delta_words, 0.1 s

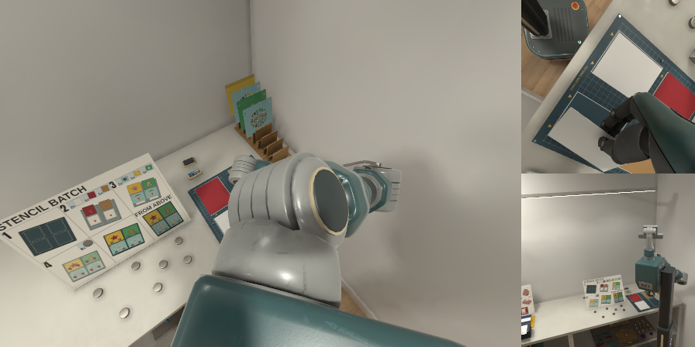R 9 690 349, 57 71 42, -61 70 -36, 0, tips 15 40 124, 23 52 125, 6 51 125, -10 43 56, -22 42 51. Base. Head -77 57. Camera 785, 0 84 55, 100 0 0

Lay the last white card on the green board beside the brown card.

R down 15 tipnear 1 ccw 4 tipright 3t501510496i499496498m499495498r500500500l500500500 B500500500
